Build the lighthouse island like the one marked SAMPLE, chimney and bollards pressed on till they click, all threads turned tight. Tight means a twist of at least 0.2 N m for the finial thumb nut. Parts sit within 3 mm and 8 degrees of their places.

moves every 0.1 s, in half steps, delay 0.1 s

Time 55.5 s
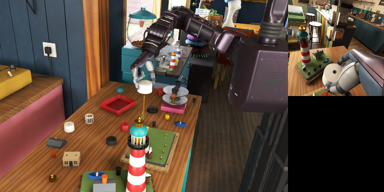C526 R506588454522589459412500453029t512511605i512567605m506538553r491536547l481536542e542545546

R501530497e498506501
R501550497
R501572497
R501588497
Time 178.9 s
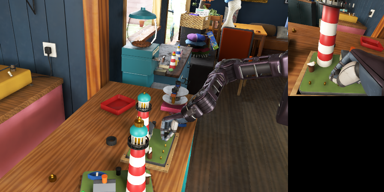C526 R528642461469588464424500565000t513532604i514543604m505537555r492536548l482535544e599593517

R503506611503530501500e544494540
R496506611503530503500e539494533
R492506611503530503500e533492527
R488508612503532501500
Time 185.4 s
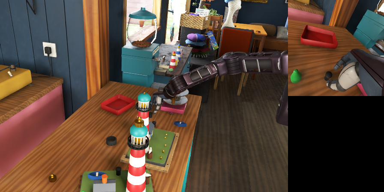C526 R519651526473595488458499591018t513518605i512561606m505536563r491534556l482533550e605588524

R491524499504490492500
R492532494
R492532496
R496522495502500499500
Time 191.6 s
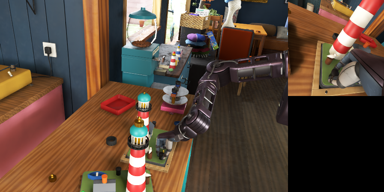C526 R524652441483597484431500573004t513527605i513549606m506538552r491536547l482535543e578587487

Rt500491499i499510499m500500502r500500501l500500501
R501496497t500493500i499510499m500499506r501497503l501499504
R503482501503498497500t500496500i500506500m500499504r500499505l500499503e492472501
R505466502506498494500m500500505r500499503l501498503e484444497
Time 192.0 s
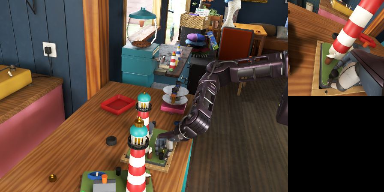C526 R524652441483597484432500573015t513519604i513558605m506537555r491535548l482534544e578587487

R508464499508498493500t500501500m500500505r500500502l500499504e482436489
R508472493509500490500i500499500r500500502e481440475
R509484484514500485500e481452458
R509492476517500481500r500500502e482458443
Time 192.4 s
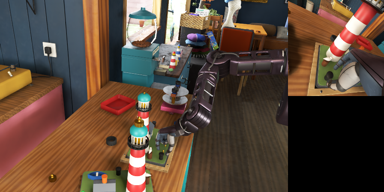C526 R525646442487599489431499572016t513519605i513560606m506536561r492534552l482533549e575576485

R508498474518500483500m500500501r500500502l501500501e485470439
R507502478512500487500e489482449
R506504487507500491500r500500502e496492470
R503506497r500500501
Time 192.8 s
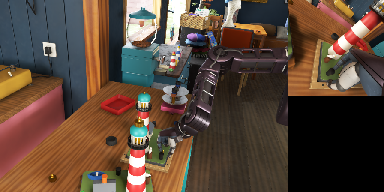C526 R527645437498600499431499572016t513519605i513559606m506536562r492534554l482533550e572570474

R503510501
R503518501
R503518501
R504524501
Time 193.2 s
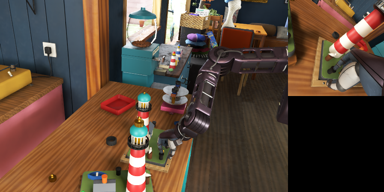C526 R527647437500600501431499572016t513519605i513559605m506536562r492534555l482533550e572570472

R505532502e501530502
R507536502i499502501e505534507
R509536501e505528507
Ri499503501
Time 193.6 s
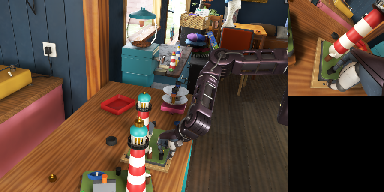C526 R527647438497600502431496572015t513519605i513558604m506536562r492534555l482533550e572573473

R506534500i498503502
R506534500i498503502
Ri498503502
R506524500i498504502
R507506502e498492501
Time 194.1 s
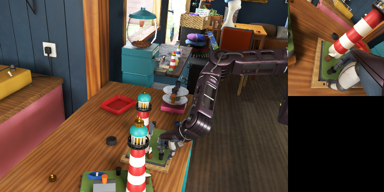C526 R527648438496600502431496572015t513519605i513558604m506536562r492534555l482533550e572573473

R510490509495502493500i498504502e500470513
R517476524e500460525
R528468545496504499500t500499500i500502501e506458549
R545472569496506501500i501499499
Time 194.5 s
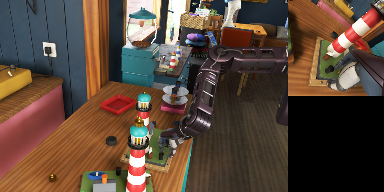C526 R529645440499600500431499573018t513519605i511563606m506536562r492534555l482533550e572566478

R554480589496506501500i501498499
R559492598496506501500t500499500
R559494598495506504500e536466587
R559498598495506504500e542456579
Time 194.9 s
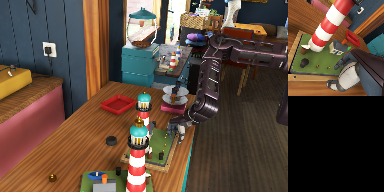C526 R540641458497600497434500575018t512518605i512561605m506536562r492534555l482533550e579560497

R559500598497506503500e548464578
R558502599497506503500e561490589
R556500601497508503500e570496592
R557506603497508503500e576496586
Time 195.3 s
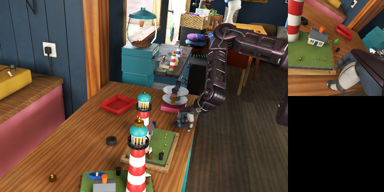C526 R550641476494600495437500578018t512518605i512561605m506536562r492534555l482533550e586556509

R556504601498506505500e585494581
R554504600498506505500e600506582
R552504601498506505500e622526585
R551506603498506505500e639542577
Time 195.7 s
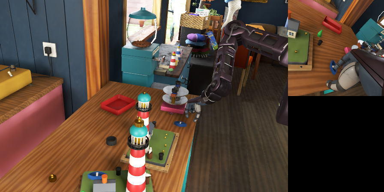C526 R561642497491599492441501580018t512518605i512561605m506536562r492534555l482533550e604555527

R549506604498506505500e649548563
R545504605498508505500e649546546
R541504606498508505500
R538504610498506505500
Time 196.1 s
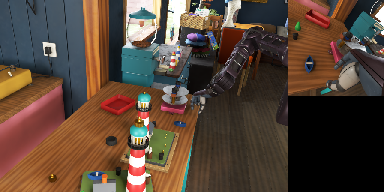C526 R570643518487599490444501583018t512518605i512561605m506536562r492534555l482533550e632564540

R532504610498506507500
R526504612500506506500
R520504612499506504500
R514504614499506504500
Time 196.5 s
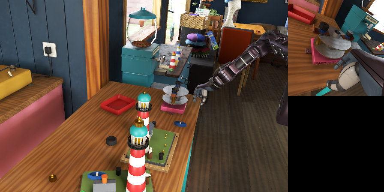C526 R577644543482598489448500585018t512518605i512561605m506536562r492534555l482533550e654565541

R503504613499506504500
R495502614499504503500
R486502611499504503500
R477502610
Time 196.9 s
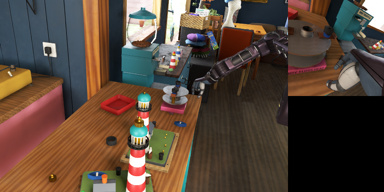C526 R577645566480597488451500587018t512518605i512561605m506536562r492534555l482533550e652565542

R474500596501504502500
R476498576
R481498549
R491498522
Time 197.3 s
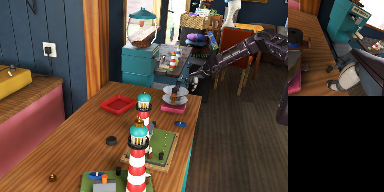C526 R573646583478597488452500588018t512518605i512561605m506536562r492534555l482533550e642565541

hold
hold
hold
hold
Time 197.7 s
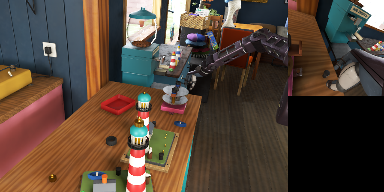C526 R572645586478597489452500588018t512518605i512561605m506536562r492534555l482533550e639565541

hold
R500498494
hold
hold
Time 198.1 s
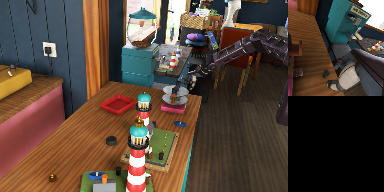C526 R572645586478597489452500588018t512518605i512561605m506536562r492534555l482533550e639565541

hold
R491512503
R482528510e477538495
R479540512e470550493
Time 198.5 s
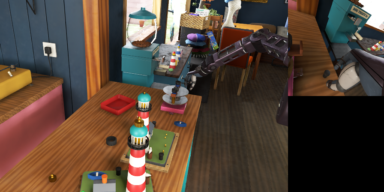C526 R571646587478597489452500588018t512518605i512561605m506536562r492534555l482533550e638565541

R486544507e477552493
R487540500e482546491
R492536494e489540491
R496522495e494526494
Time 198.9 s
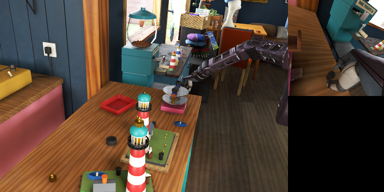C526 R568655588479597488452500588018t512518605i512561605m506536562r492534555l482533550e633575539

hold
R501500497
Rt500505500i500494500
hold
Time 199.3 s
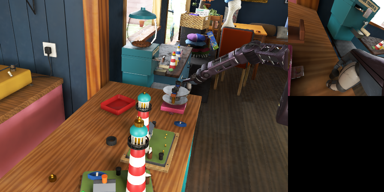C526 R567658588479597488452500588018t512518605i512561605m506536562r492534555l482533550e632578539

Rt500505500i500494500
Rt500505500i500494500
Rt500504500i501494500
Rt500504500i501494500
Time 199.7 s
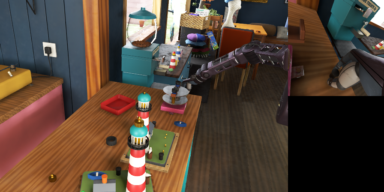C526 R567658588479597489452500588008t513525605i513553606m506536562r492534555l482533550e632578539

Rt500505500i501494500
Rt500501499i500497499
Rt501507498i501492497m500500499r500500499l500500499
Rt501512496i502487495m500500497r500500497l500500498
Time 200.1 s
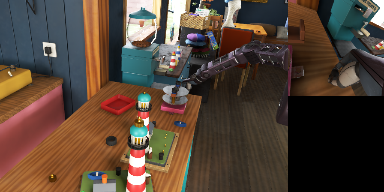C526 R567658588478597489452500588004t513526605i513550606m506536562r492534555l482533550e632578539

R501494496t502516495i503486494
R502480495m500500497l501500498
R507464489t502516495i502486495m500500497r500500498l501501498e530480508
R520458467500498500500r500500498e558474514
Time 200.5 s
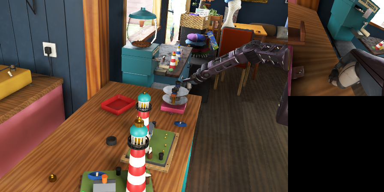C526 R567656588479597489452500588003t512527604i515548605m506537559r492534553l482533548e635576540

R533460444500494500500m500500497r500500498l500500498e579470513
R541470416500490500500e585474508
R538478396500488500500t502514495i503485494m500500497r500500498l500500498
R528486385500488500500
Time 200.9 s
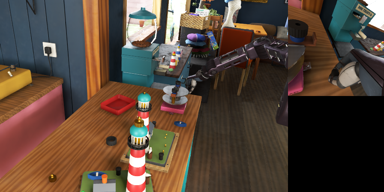C526 R574649576479597488449499586002t512528604i513549606m506537556r492534550l482533546e651571541

R518490381500486500500
R505492382500486500500m500501498r500501498l500501499
R497492382500484500500
R487492384501484502500
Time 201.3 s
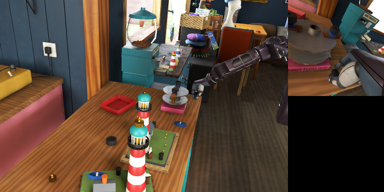C526 R577647556480597487442498582002t512528604i515549606m506537554r492534549l482534544e658572541

R480492382501484502500e482506502
R473492385500484500500e463504504
R466492389500484500500t503515495r499501499l500501499
R460492391501482502500
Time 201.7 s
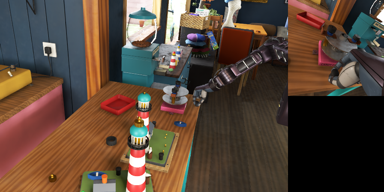C526 R574645533480597486434497575003t512528604i515549606m506538552r492534548l482534544e655573541

R456492390501482502500
R453492394501482502500e420514494
R448492393500482500500e409512489
R445494396500482500500e407516482
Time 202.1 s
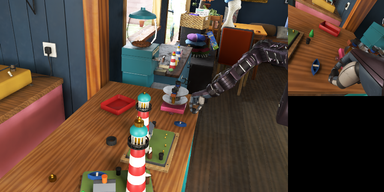C526 R564643509481597484424496565003t513528604i515549606m506538552r491535547l481535543e637577540

R443494397500482500500e400510473
R442496400501482502500t504515495r500501500e397504466
R438494401501482502500e399504459
R436496401500482500500e406506454
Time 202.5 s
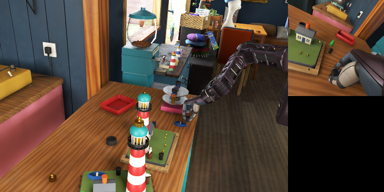C526 R552643489483597483417495555003t514528604i515549606m506538552r491536547l481535543e616579533

R434498402500480500500e410508447
R435502404499480498500e416508442
R435504404497480499500e424508440
R436508406497480499500e433518436
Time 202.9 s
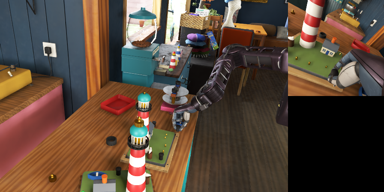C526 R539643470486597480410496544003t514527604i515548606m506538552r491536547l482535543e599580521

R439512409499478496500
R450514424499480496500
R465514442499484496500
R483508468
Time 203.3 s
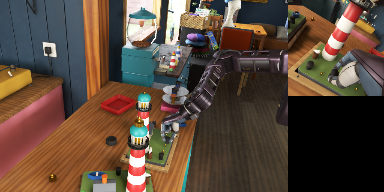C526 R529645454492597478405499532003t514527604i515548606m506538552r491536547l482535543e590583512

R494502487
R499500498
hold
hold
